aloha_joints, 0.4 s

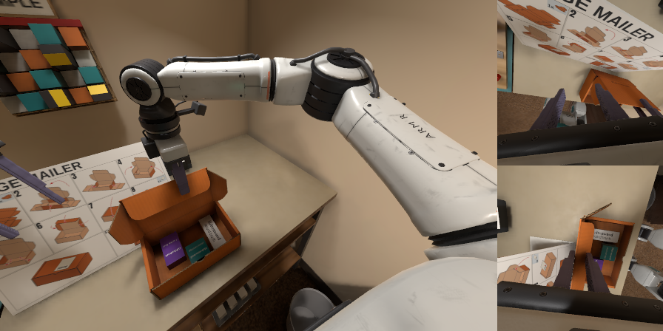R joints 108 11 -99 77 105 -87 145, 512 -16 1019, 8 2 -100, -98 -15 -8, 23. L joints 112 44 -103 71 -56 98 -113, 504 251 1065, -16 -31 -94, 63 -76 14, 65. Torso joints 357. Base. Camera 147 -38 1338, 71 -34 -62, -44 -90 0
[1.950, 0.770, -1.795, 1.238, -0.972, 1.703, -1.976, 0.51, 1.885, 0.197, -1.721, 1.344, 1.824, -1.510, 2.539, 0.18, 0.357, 0.000, 0.000, 0.000]

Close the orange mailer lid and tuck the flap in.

[1.949, 0.769, -1.794, 1.236, -0.972, 1.703, -1.977, 0.51, 1.884, 0.199, -1.722, 1.349, 1.818, -1.504, 2.542, 0.00, 0.357, 0.000, 0.000, 0.000]
